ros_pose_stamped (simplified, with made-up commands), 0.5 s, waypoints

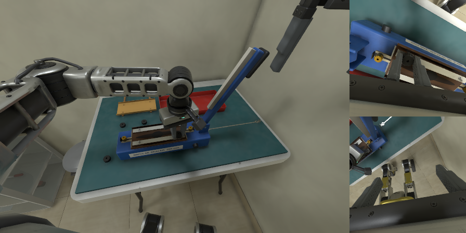R 358 -184 397, 0 0 -100, 0 -100 0, 110. L 395 45 111, 0 0 -100, -52 85 0, 23. Base. Head 9 47. Camera 119 13 496, 67 11 -73, 16 -99 0
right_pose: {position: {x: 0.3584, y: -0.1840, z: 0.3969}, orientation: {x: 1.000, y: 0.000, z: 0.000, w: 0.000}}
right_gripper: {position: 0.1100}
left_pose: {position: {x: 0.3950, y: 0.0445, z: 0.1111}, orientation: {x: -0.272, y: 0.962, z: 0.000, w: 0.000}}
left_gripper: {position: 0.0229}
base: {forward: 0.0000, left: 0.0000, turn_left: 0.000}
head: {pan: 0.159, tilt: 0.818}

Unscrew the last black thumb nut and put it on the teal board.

right_pose: {position: {x: 0.3584, y: -0.1841, z: 0.3969}, orientation: {x: 1.000, y: 0.000, z: 0.000, w: 0.000}}
left_pose: {position: {x: 0.3950, y: 0.0445, z: 0.1109}, orientation: {x: -0.748, y: 0.664, z: 0.000, w: 0.000}}
left_gripper: {position: 0.0000}
head: {pan: 0.157, tilt: 0.816}
